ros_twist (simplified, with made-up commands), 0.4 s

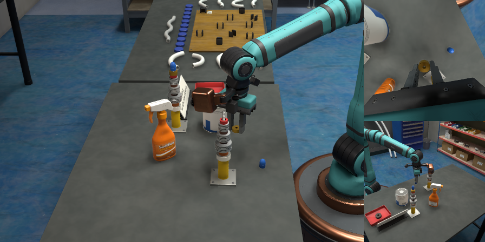R 578 138 114, 0 -1 -100, -74 68 0, 28. Camera 939 1421 967, -12 -84 -53, -99 17 -4

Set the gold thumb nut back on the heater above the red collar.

twist: {linear: {x: 0.045, y: 0.078, z: 0.209}, angular: {x: 0.02, y: 0.00, z: 0.66}}
gripper: {position: 0.000}
